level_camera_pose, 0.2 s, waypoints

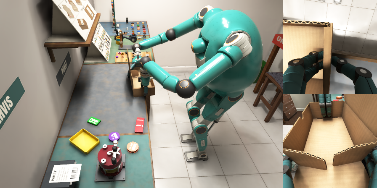R -11 811 1211, 10 49 -87, -99 0 -12, 126, tips 0 -82 142, 12 82 142, -12 79 144. L 25 810 998, 0 100 6, 14 6 -99, 4, tips 0 9 143, 12 -12 145, -12 -12 146. Base. Camera 838, 0 63 77, 100 0 0
R497703553510549413401500488126t500500500i500500500m500500500 L506703499500600506514506401004t500500500i500500500m500500500 B500500500

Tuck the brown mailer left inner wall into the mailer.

Rt500502501i500497501m500499500 L506703499499599511514511402000t500484492i500512495m500513494
